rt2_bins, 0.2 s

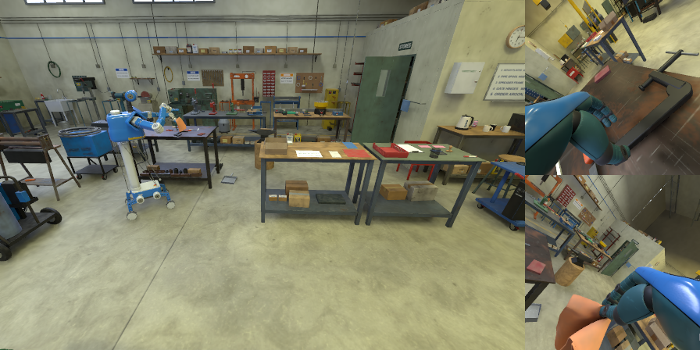R 558 -241 458, 40 4 -91, 91 8 40, 0, tips 19 38 125, 22 52 126, 8 48 124. L 657 427 157, 0 0 -100, -73 68 0, 48, tips 15 -16 124, 21 -78 125, 4 -79 125. Base. Camera -59 -3141 988, 48 76 -43, 84 -54 0

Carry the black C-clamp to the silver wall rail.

0 128 128 128 128 128 128 255 128 128 128 128 128 128 128 128 128 132 132 116 128 128 128 151 128 125 128 128 129 128 128 130 128 128 128 128
